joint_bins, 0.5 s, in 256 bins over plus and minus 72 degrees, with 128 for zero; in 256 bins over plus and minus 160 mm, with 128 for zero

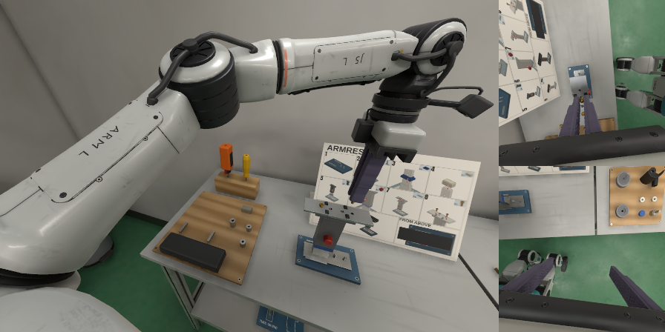R joints -8 115 31 111 -58 100 -148, 343 -375 271, 0 0 -100, 0 -100 0, 128. L joints 118 -2 -102 56 -60 96 -23, 505 -23 253, -1 0 -100, -98 -20 1, 9. Torso joints 317. Base. Head 30 32. Camera 148 44 498, 74 42 -53, 49 -87 0

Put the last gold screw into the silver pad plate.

128 128 128 128 128 128 128 255 124 126 127 128 126 124 129 0 128 128 128 128 128 128
